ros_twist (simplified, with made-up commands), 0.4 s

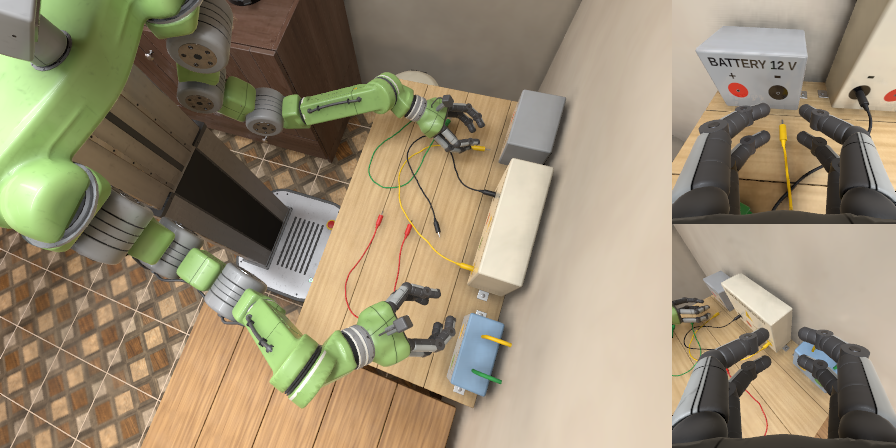R 642 -146 1152, 58 58 -58, 71 -71 0, 31, tips 18 -24 147, 18 24 146, -18 24 146, -18 -24 146. L 610 317 921, 88 4 -47, 4 -100 0, 31, tips 18 24 146, 18 -24 146, -18 -24 147, -18 24 147. Base. Camera 629 -198 1847, -28 20 -94, 92 34 -20

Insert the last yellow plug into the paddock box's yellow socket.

right_twist: {linear: {x: 0.000, y: 0.000, z: 0.000}, angular: {x: 0.00, y: 0.00, z: 0.00}}
right_gripper: {position: 0.032}
right_thumb: {thumb_x: 0.000, thumb_y: 0.000, thumb_z: 0.000}
right_index: {index_x: 0.000, index_y: 0.000, index_z: 0.000}
right_middle: {middle_x: 0.000, middle_y: 0.000, middle_z: 0.000}
right_ring: {ring_x: 0.000, ring_y: 0.000, ring_z: 0.000}
left_twist: {linear: {x: 0.010, y: 0.001, z: -0.012}, angular: {x: 0.00, y: 0.00, z: 0.02}}
left_gripper: {position: 0.026}
left_thumb: {thumb_x: 0.000, thumb_y: -0.013, thumb_z: 0.000}
left_index: {index_x: 0.000, index_y: 0.013, index_z: 0.000}
left_middle: {middle_x: 0.000, middle_y: 0.014, middle_z: 0.001}
left_ring: {ring_x: 0.000, ring_y: -0.013, ring_z: 0.001}
cmd_vel: {linear: {x: 0.000, y: 0.000}, angular: {z: 0.000}}
